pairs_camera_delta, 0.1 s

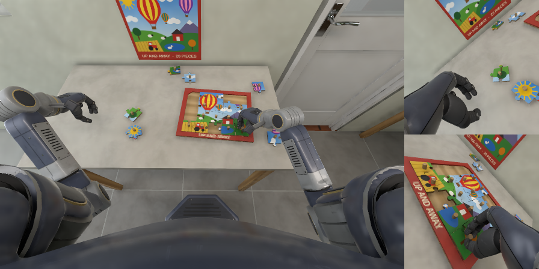R 179 -30 694, -5 50 87, -42 -80 43, 5, tips 15 36 124, 23 55 126, 6 57 125, -10 41 61, -22 40 55. L -425 -73 604, 0 47 88, 0 88 -47, 26, tips 15 -26 124, 24 -68 125, 6 -67 125, -10 -40 66, -21 -40 59. Base. Head 0 62. Camera 636, 0 -47 -88

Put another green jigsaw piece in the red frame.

R: position x=-1 y=-1 z=+1 grip=-5 thumb thumb_x=+0 thumb_y=+3 thumb_z=-1 index index_x=+0 index_y=-2 index_z=-1 middle middle_x=+0 middle_y=-2 middle_z=-1 ring ring_x=+0 ring_y=+0 ring_z=+0 little little_x=+0 little_y=+0 little_z=+1 | L: grip=+1 thumb thumb_x=+0 thumb_y=+0 thumb_z=+0 index index_x=+0 index_y=+0 index_z=+0 middle middle_x=+0 middle_y=+0 middle_z=+0 ring ring_x=+0 ring_y=+0 ring_z=+0 little little_x=+0 little_y=+0 little_z=+0 | base forward=+0 left=+0 turn_left=+0.0
